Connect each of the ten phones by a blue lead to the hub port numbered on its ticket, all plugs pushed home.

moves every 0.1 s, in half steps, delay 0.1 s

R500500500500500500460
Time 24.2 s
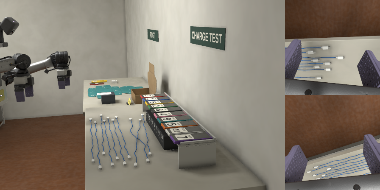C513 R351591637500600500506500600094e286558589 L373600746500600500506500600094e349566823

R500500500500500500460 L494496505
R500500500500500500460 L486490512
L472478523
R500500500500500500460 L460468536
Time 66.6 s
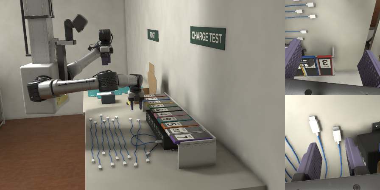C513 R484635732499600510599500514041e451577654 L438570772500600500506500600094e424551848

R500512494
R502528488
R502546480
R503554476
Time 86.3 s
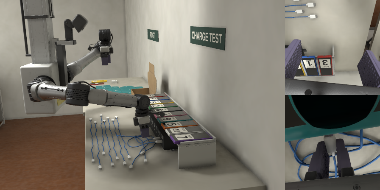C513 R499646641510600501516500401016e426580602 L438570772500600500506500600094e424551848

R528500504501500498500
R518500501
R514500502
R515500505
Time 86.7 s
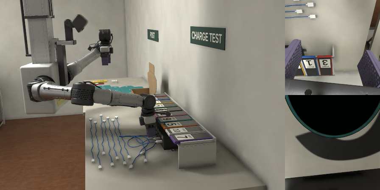C513 R504646641510599502516500401016e429581605 L438570772500600500506500600094e424551848

R518500503
R522500504
R526500504
R528500504
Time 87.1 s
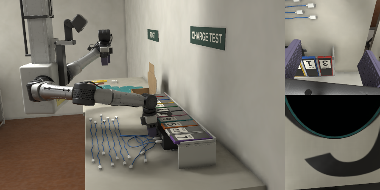C513 R506646642509600502516500401016e431581607 L437570772500600500506500600094e424551848

hold
R520500504
R508500502
R496500501
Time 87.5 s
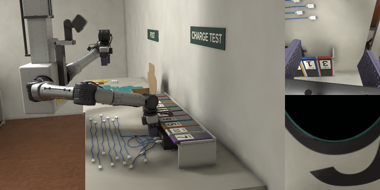C513 R506646642509600501516500401016e431581607 L437570772500600500506500600094e424551848

R494500500
hold
hold
hold
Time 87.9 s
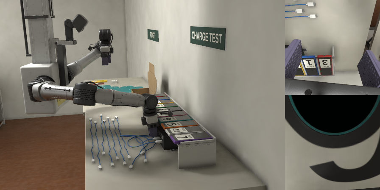C513 R506646642511599502516500401016e430581606 L438570772500600500506500600094e424551848

R498500499
hold
hold
hold
R498500499
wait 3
R500500500
hold
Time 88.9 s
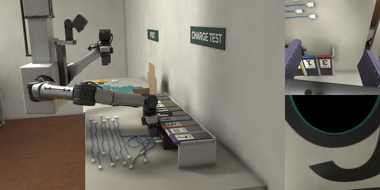C513 R506646642511599502516500401016e430581606 L438570772500600500506500600094e424551848

hold
hold
hold
R500500500500500500510
R500500500500500500509
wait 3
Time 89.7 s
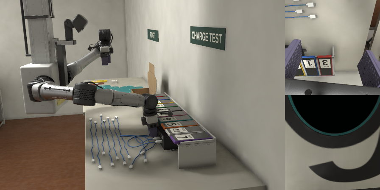C513 R506646642511599502516500401024e430581606 L438570772500600500506500600094e424551848

hold
R496494499
R490482499
R482468503500498500500
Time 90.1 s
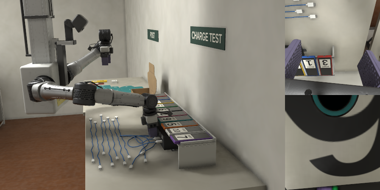C513 R505644642511599502516500401025e429580605 L438570772500600500506500600094e424551848

R477456514500492500500
R471454535500484500500
R465464563500474500500
R459474582500468500500
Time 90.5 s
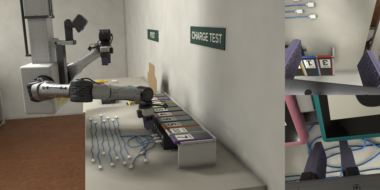C513 R499635649511599503528500404025e427576603 L438570772500600500506500600094e424551848

R457480589499464502500
R459482590499462502500
R459484588502464501500e519482527
R459488588502464501500
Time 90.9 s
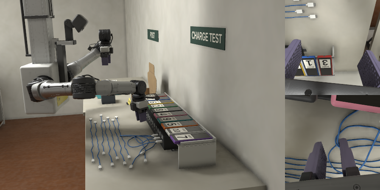C513 R490631668509599505553500415025e430572607 L438570772500600500506500600094e424551848

R459492590500464500500
R458496592500462500500
R457502589500462500500
R457506589502464501500
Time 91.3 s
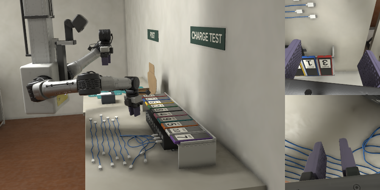C513 R481630688508599507574499433025e436571615 L438570772500600500506500600094e424551848

R459506590502464501500
R459506590499464502500e531494557
R457506589500464500500
R456506591500464500500
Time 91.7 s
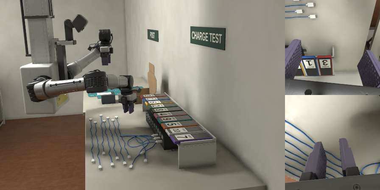C513 R471632708505599509590500456025e442571628 L438570772500600500506500600094e424551848

R456508591500464500500
R459508590500464500500
R459508590502464501500
R457506589502464501500
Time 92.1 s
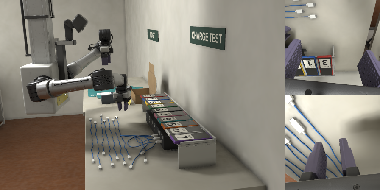C513 R462634727502599510598500482025e448572643 L438570772500600500506500600094e424551848

R457506589500464500500
R460506584500464500500e513502583
R465506575502468501500
R472504558502476501500
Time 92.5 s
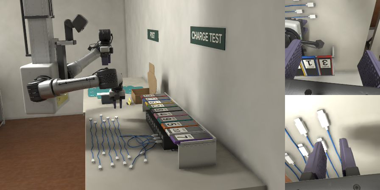C513 R453635746499599511600500508025e451573660 L438570772500600500506500600094e424551848

R480504540500484500500
R489502524500490500500
R495502511
hold
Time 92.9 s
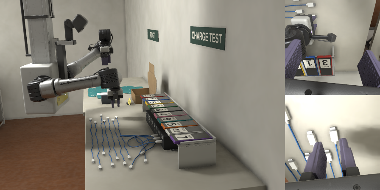C513 R450635752498599510599500516025e452575667 L438570772500600500506500600094e424551848

hold
R502512492
R504526487
R504542478
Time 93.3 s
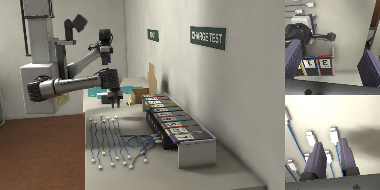C513 R451638750498599511599500516025e452576665 L438570772500600500506500600094e424551848

R506554475
R504554478
R502544488
R502534494
